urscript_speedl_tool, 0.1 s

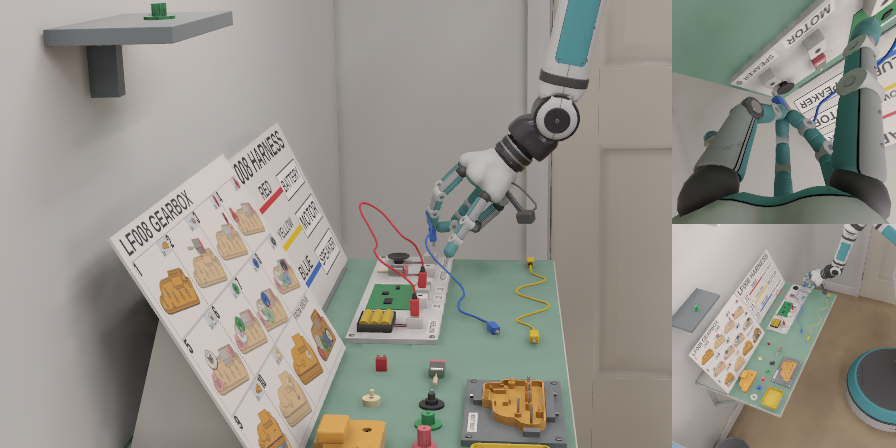R 150 443 1761, -72 68 11, -67 -73 11, 4, tips 0 -8 143, 99 -32 140, 8 7 145, -8 7 145, -99 -32 141. Camera 521, -1 24 97, 100 4 0

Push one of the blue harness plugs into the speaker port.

speedl(in_tool([0.000, 0.000, 0.000, 0.00, 0.00, 0.00]), a=5)
rq_move(255)
set_thumb([0.000, 0.000, 0.000])
set_index([0.000, 0.000, 0.000])
set_middle([0.000, 0.000, 0.000])
set_ring([0.000, 0.000, 0.000])
set_little([0.000, 0.000, 0.000])
